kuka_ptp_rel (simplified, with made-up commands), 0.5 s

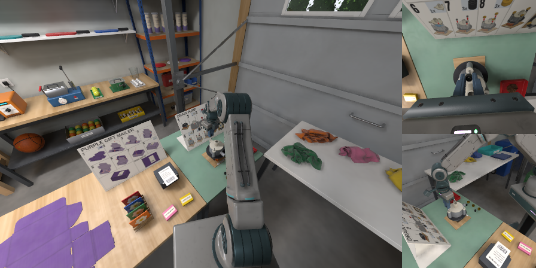R joints 9 48 5 79 -5 54 -30, 667 -58 182, -1 0 -100, 47 -88 0, 15. Torso joints 604. Base. Camera 6 135 822, 72 -13 -68, -18 -98 0

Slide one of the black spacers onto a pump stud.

PTP_REL {A1 0.17, A2 0.31, A3 0.07, A4 0.21, A5 0.08, A6 -0.59, A7 -0.17}
GRIP(0.0)
